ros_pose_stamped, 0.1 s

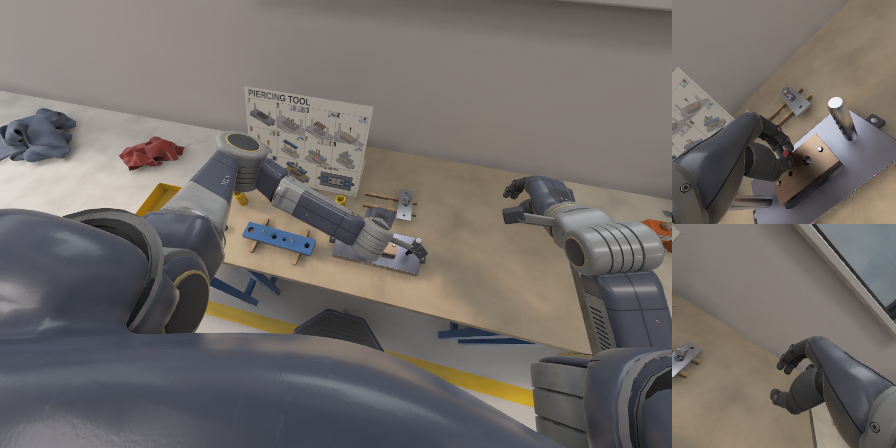R 472 -309 253, 34 -2 -94, 94 -5 34, 30, tips 15 24 125, 24 69 125, 7 70 125, -10 40 66, -22 39 59. L 408 -44 85, 5 -2 -100, -99 15 -5, 2, tips 15 -39 124, 24 -57 125, 6 -54 125, -10 -42 56, -22 -41 51. Base. Head 14 62. Camera 96 14 693, 45 12 -88, 24 -97 0
right_pose: {position: {x: 0.4716, y: -0.3086, z: 0.2533}, orientation: {x: 0.717, y: 0.676, z: 0.118, w: 0.125}}
right_gripper: {position: 0.0301}
right_thumb: {thumb_x: 0.0151, thumb_y: 0.0242, thumb_z: 0.1246}
right_index: {index_x: 0.0237, index_y: 0.0689, index_z: 0.1251}
right_middle: {middle_x: 0.0066, middle_y: 0.0696, middle_z: 0.1254}
right_ring: {ring_x: -0.0099, ring_y: 0.0403, ring_z: 0.0657}
right_little: {little_x: -0.0216, little_y: 0.0389, little_z: 0.0591}
left_pose: {position: {x: 0.4081, y: -0.0440, z: 0.0848}, orientation: {x: -0.653, y: 0.757, z: -0.022, w: 0.012}}
left_gripper: {position: 0.0019}
left_thumb: {thumb_x: 0.0146, thumb_y: -0.0386, thumb_z: 0.1240}
left_index: {index_x: 0.0238, index_y: -0.0571, index_z: 0.1254}
left_middle: {middle_x: 0.0057, middle_y: -0.0539, middle_z: 0.1249}
left_ring: {ring_x: -0.0104, ring_y: -0.0418, ring_z: 0.0561}
left_little: {little_x: -0.0219, little_y: -0.0414, little_z: 0.0512}
base: {forward: 0.0000, left: 0.0000, turn_left: 0.000}
head: {pan: 0.247, tilt: 1.082}

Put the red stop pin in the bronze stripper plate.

right_pose: {position: {x: 0.4716, y: -0.3085, z: 0.2534}, orientation: {x: 0.717, y: 0.676, z: 0.118, w: 0.125}}
right_gripper: {position: 0.0305}
right_thumb: {thumb_x: 0.0144, thumb_y: 0.0237, thumb_z: 0.1246}
right_middle: {middle_x: 0.0065, middle_y: 0.0700, middle_z: 0.1254}
right_ring: {ring_x: -0.0100, ring_y: 0.0399, ring_z: 0.0651}
right_little: {little_x: -0.0211, little_y: 0.0392, little_z: 0.0592}
left_pose: {position: {x: 0.4080, y: -0.0443, z: 0.0803}, orientation: {x: -0.653, y: 0.757, z: -0.022, w: 0.011}}
left_gripper: {position: 0.0000}
left_thumb: {thumb_x: 0.0168, thumb_y: -0.0487, thumb_z: 0.1201}
left_index: {index_x: 0.0219, index_y: -0.0488, index_z: 0.1225}
left_middle: {middle_x: 0.0057, middle_y: -0.0514, middle_z: 0.1238}
left_ring: {ring_x: -0.0106, ring_y: -0.0420, ring_z: 0.0558}
left_little: {little_x: -0.0214, little_y: -0.0412, little_z: 0.0516}
base: {forward: -0.0001, left: 0.0000, turn_left: 0.000}
head: {pan: 0.247, tilt: 1.080}
